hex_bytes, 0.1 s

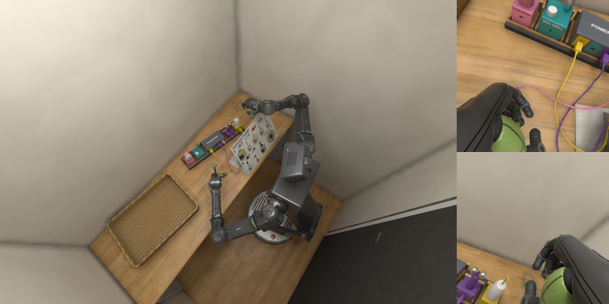R 40 1079 843, -26 95 19, -58 -31 75, 9, tips 17 30 107, 18 64 108, 6 44 74, -10 40 66, -22 39 60. L -131 1355 513, 58 68 45, 81 -54 -23, 9, tips 18 -30 106, 18 -64 108, 6 -44 74, -10 -41 66, -22 -39 60. Base. Camera 1449, -6 89 45, 100 7 0

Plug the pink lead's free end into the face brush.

800800800800800800E818008008008008008008008008008008008008008008007858368248547758AAE6E800800800800800800800800800800800800800800800800800800
